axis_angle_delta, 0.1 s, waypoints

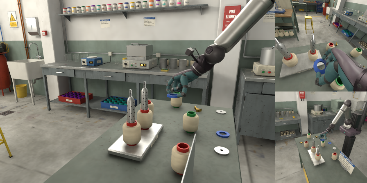R 589 127 206, 24 41 -88, 81 -58 -5, 32, tips 15 14 111, 16 78 110, 6 45 63, -10 42 56, -22 42 51. Base. Camera 399 922 456, 40 -88 -28, -91 -41 -1

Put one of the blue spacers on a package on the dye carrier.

position: 4.4 -0.1 4.8; rotation: 0.02 0.07 1.00 11.5; gripper: 1.8; thumb: 0.0 1.0 -0.1; index: 0.1 -1.0 -0.3; middle: 0.0 0.0 0.0; ring: 0.0 -0.1 0.1; little: 0.1 0.0 0.0
